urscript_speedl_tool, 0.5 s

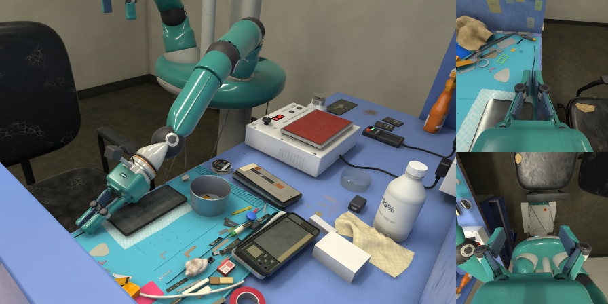R -278 175 952, 0 100 0, -76 0 65, 96. L -236 477 486, -56 42 -72, -79 0 62, 7. Camera 1277, 4 52 86, 100 -8 0

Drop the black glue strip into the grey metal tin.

speedl(in_tool([0.000, 0.000, 0.000, 0.00, 0.00, 0.00]), a=5) # right
rq_move(0) # right
speedl(in_tool([-0.002, -0.001, 0.001, 0.00, 0.00, 0.00]), a=5) # left
rq_move(255) # left
